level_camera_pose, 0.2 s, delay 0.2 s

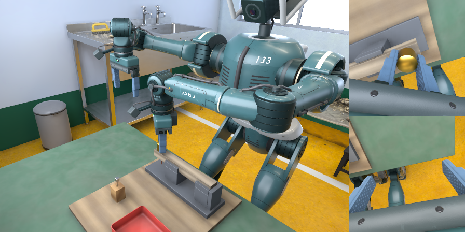R -166 330 846, 1 100 0, -68 1 73, 110. L -29 447 660, 1 100 0, -15 0 99, 29. Base. Camera 563, 1 46 89, 100 -2 0
R459583462501600500432501573110 L493612415501600500485500599029 B500500500

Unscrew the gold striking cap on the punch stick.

R458583462 L492612415500600499414500551000
